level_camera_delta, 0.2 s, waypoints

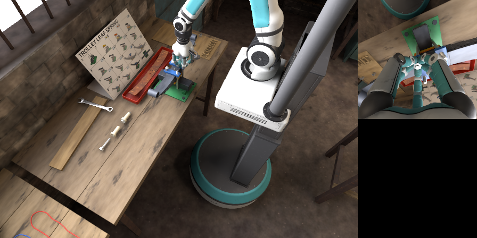R 17 905 904, 0 100 0, -97 0 23, 13, tips 0 -13 146, 13 -5 145, 9 11 146, -8 14 145, -14 -5 145. Base. Camera 1923, 0 85 53, 100 0 0

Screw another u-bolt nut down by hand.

R500499501500552501487t500508495i489504494m489490492r504487493l511506493 B500500500
